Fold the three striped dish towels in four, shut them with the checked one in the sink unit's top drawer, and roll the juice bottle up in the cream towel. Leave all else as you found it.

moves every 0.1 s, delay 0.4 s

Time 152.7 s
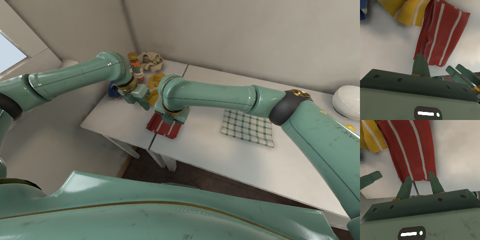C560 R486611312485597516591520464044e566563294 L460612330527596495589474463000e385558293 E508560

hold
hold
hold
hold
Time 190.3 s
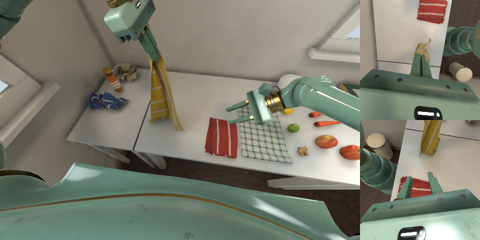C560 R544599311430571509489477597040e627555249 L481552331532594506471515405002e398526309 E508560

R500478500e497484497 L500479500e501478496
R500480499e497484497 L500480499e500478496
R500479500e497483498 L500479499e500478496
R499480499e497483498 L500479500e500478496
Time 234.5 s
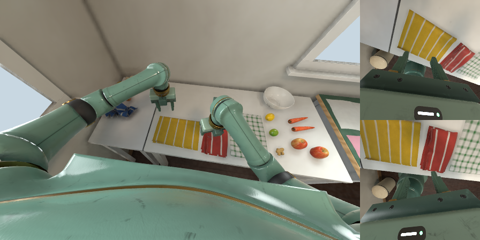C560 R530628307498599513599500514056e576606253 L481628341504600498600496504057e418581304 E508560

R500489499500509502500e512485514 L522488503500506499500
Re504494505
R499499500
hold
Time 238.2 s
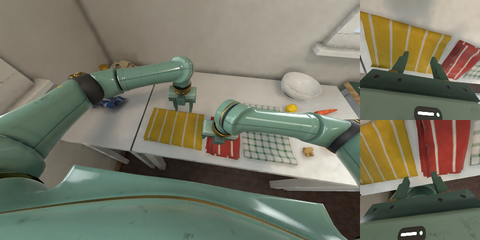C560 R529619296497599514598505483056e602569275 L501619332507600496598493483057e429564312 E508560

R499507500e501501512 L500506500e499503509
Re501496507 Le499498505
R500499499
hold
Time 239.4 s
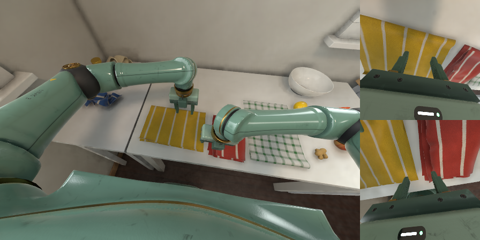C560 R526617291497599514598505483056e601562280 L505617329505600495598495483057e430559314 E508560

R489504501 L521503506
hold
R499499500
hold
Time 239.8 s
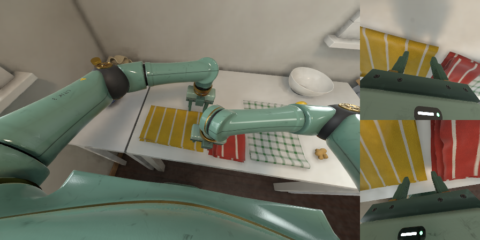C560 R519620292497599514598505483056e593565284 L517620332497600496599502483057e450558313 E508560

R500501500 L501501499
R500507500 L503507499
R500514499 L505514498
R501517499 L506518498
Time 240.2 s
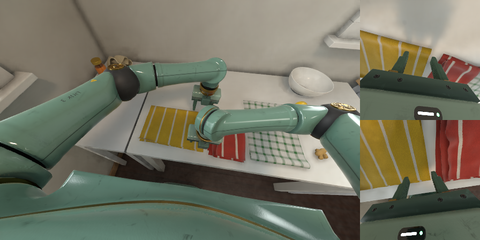C560 R516621293497599514599505484056e590566285 L523621334495600497598505483057e458557311 E508560

R501517499 L506517498
R500513499 L503513499
R500510500 L501509499
R500508500 L500508500
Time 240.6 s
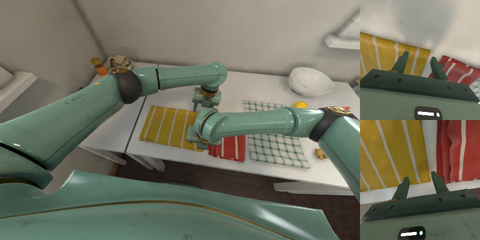C560 R516625293497599514599505484056e590568284 L524625333495600497598505483057e460559310 E508560

R500507499 L500507499
R500504499 L500504499
hold
R500504499500500500500
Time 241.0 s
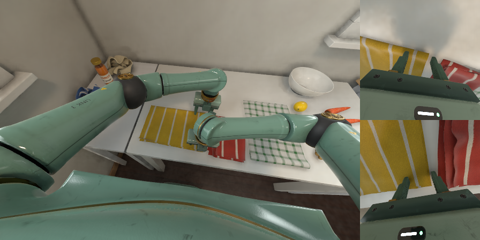C560 R516631293497599514599505484056e590572282 L525631333495600497599505483057e462562308 E508560

hold
R500504499500500500490 L499504499500500501490
R498504500500500501500 L497504500
R495504501500500501490 L495503500499500502481
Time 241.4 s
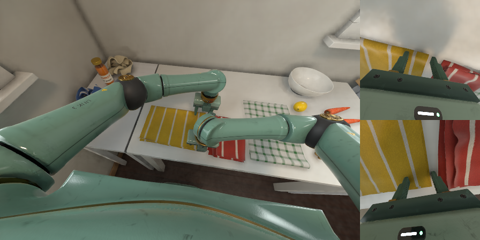C560 R516631293498599514599505484056e590572282 L526631333496600498599504484056e462563308 E508560

R494504501500500501500 L492503501500500503500
R493504501500500501492 L490503501500500503490
R493504501500500502500 L490503501500500503500
R494505501500500502492 L490503501500500504490
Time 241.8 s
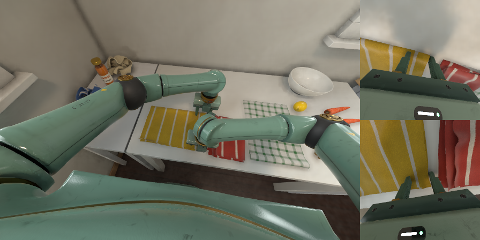C560 R516631293497599515599505484039e590572282 L525631333496600498599504484038e461563308 E508560

R494505501500500502500 L491503502500500505500
R494505501500500502493 L491503502500500504492
R493505501 L491504502500500503500
R494505500500500501494 L490504501500500503493
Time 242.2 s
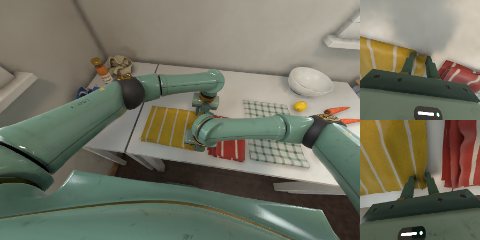C560 R514631294495599515598507484030e589573282 L524631333494600498598505483030e461563309 E508560

R493505500500500501494 L489504502500500503493
R493505501 L490503501500500502495
L491503501
R497504500
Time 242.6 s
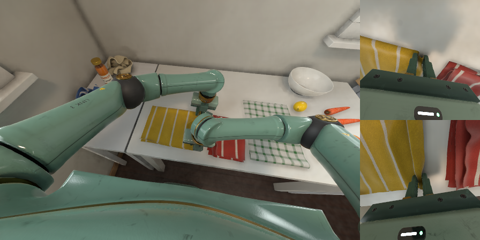C560 R511631294492599515598510484008e588574282 L521631334491600498598509483007e460563309 E508560

hold
hold
L498502501
hold
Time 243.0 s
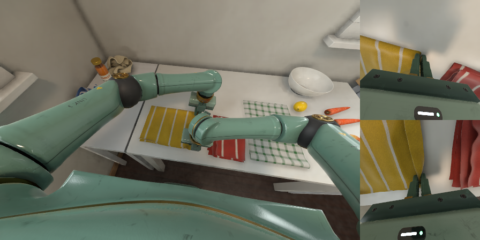C560 R510631294491599515598511484007e587574282 L519631334490599499598510483005e458563310 E508560

hold
R496496501 L494494501500499499500
R492488501501500499500 L490487502500499498500
R490482502 L489481502499500497500
R490481501501500499500 L490481501499500498500
R491481501500500499500 L491482501499500498500
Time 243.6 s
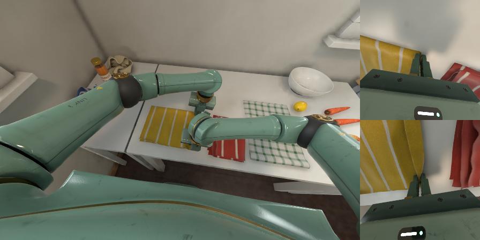C560 R509631294491598515598511484007e586574282 L519631334489599498598511483005e459563309 E508560

R490481501500500499500 L491482501499500498500
R490483501500500498500 L489482501499500497500
R489484501 L488484501499500497500
R487486502500501499500e484491508 L486486502499500497500
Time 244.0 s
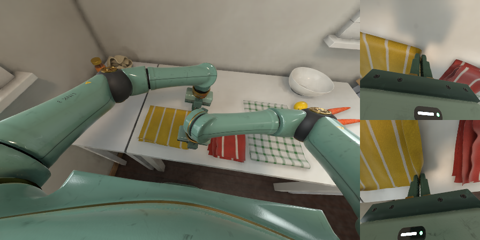C560 R506625295493598516598510484005e583570286 L514625335492600498598507483005e451560312 E508560

R485489503500501498500e481493507 L485489502499500496500
R483490502 L483490502499500495500
R482491502500500498500 L481492502499500495500
R483492503 L481492503499500495500
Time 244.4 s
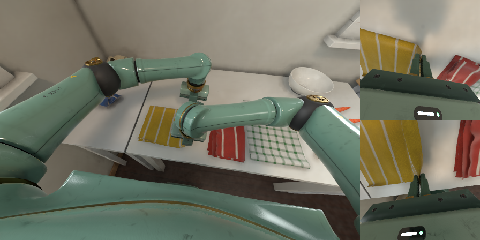C560 R502617295495599516598508485005e577564291 L510617336497600497599503483005e444556314 E508560

R483491503500500498500 L482492503499499495500
R482491502 L482492502499500495500
R483492502500500499500 L483492502499500495500
R490495501 L489495501
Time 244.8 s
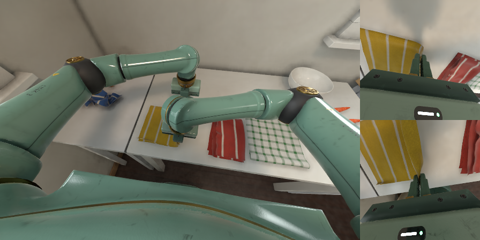C560 R496613296497599516599506484005e568561294 L504613337502600496599497483005e433555315 E508560

R497498500
R501499500500500500500
hold
hold
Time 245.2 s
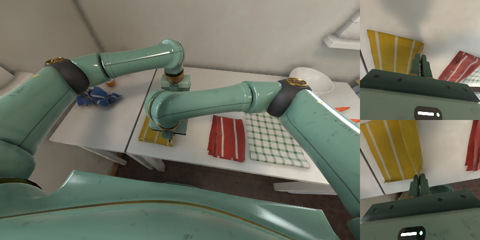C560 R488610298500599516599503484005e560556297 L495610338511599495598489483005e422555314 E508560

hold
R500500499
R499500499 L500500500
R493504501500500499500 L493503501500500498500
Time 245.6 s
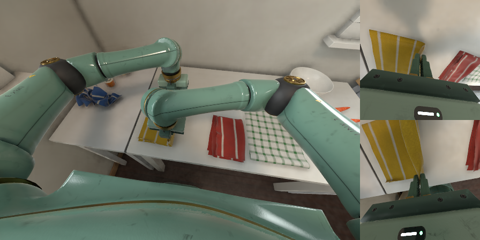C560 R487609298500599516599502484005e559556297 L494609338511599495598488484005e421555314 E508560

R485508502 L486508502500500496500
R480510502500500498500e478509497 L481510503499500495500
R480510502500500498500 L480511502499500495500
R480510503500500498500 L480510502499500495500
R480510503 L481510503500500495500
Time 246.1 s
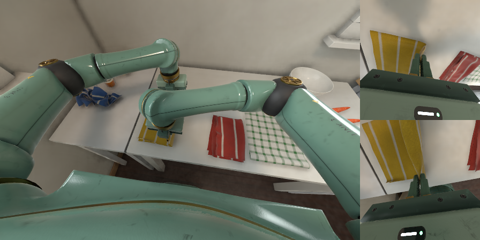C560 R485610299501599516599502483005e557556297 L492610339513599495598486484005e419555313 E508560

R481511502500500499500 L482510503500499495500
R482511502500500498500 L482511502499499495500
R484510502 L484511502499500496500
R486511502 L486512502500500497500
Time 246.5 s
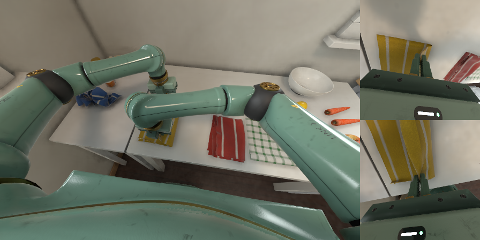C560 R476615300504599515599498483005e547559295 L484615340520598493596479484005e411560309 E508560

R489512501500500499500 L489512502500500497500
R490512501 L490511501
R490511501 L489512501500500498500
R490511501501500500500 L490512501500500497500
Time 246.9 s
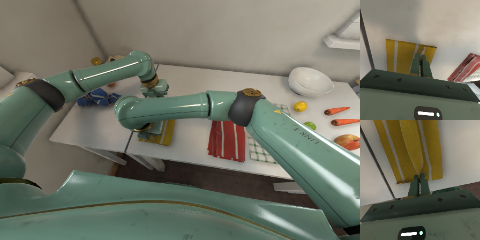C560 R469620301506599515599496483005e538562293 L476620341526596492595473484005e403563305 E508560

R490511501500500499500 L490512501500500497500
R490512501e487520486 L489511502500499497500
R493508500e492522486 L493508501
L498503500500500499500
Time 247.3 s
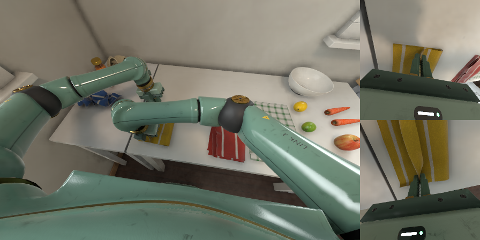C560 R464625302508599514598495483005e533564290 L472625342530595492594469484005e400566302 E508560

R500500500501500500500
hold
hold
hold
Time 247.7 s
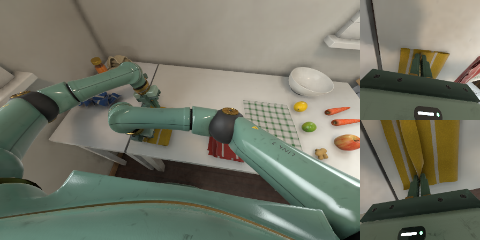C560 R460629302509599514598494483006e528570285 L468629343533594492593466485004e397568299 E508560

R498499500500500503509 L498499500501501506510
R494499500501500505524 L495499500501501512522
R493499500501500506500 L494499500502501514500
R493498501501500506515 L493498501502501514514
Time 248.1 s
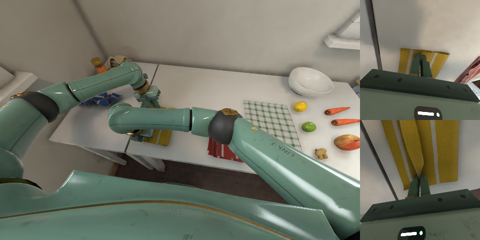C560 R460629302509599514598494483005e527571285 L468629343533594492593466485004e397568299 E508560

R493498501501501507500 L493498501502501514500
R493499500501501507500 L494498501502501514500
R491499500501500508500 L492498500502501516500
R490499501501499510500 L490498500502501518500
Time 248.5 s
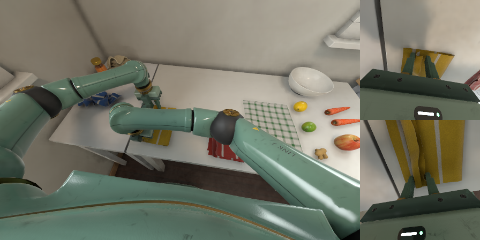C560 R458629303503599515599499483029e528572285 L467629343520598493596479483026e400566301 E508560

R490498502502499512500 L490498501503500519500
R489498501502499512500 L490498501503500518500
R487499501501499510500 L488498501502500513500
R486499501501499507500 L486498502501500508500
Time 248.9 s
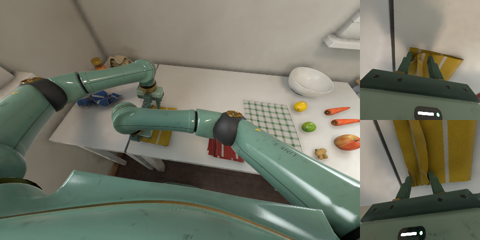C560 R454628303491598517598512482044e531573285 L463628344495600497598504481040e405563306 E508560

R486499501501499506500 L486499502501500505500
R486499502501499506500 L486499501501501504500
R486499502501500507500 L486499501500501504500
R486498501501500506500 L486498502500500504500
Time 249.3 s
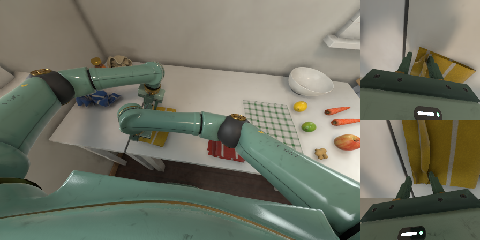C560 R449628304476595519595527484044e534577284 L458628344473596501595526482040e411560309 E508560

R491492501501500504500 L489492502500500503500
R497485500 L491485501
R500481499 L493482500
R503480500 L492482500500501500503
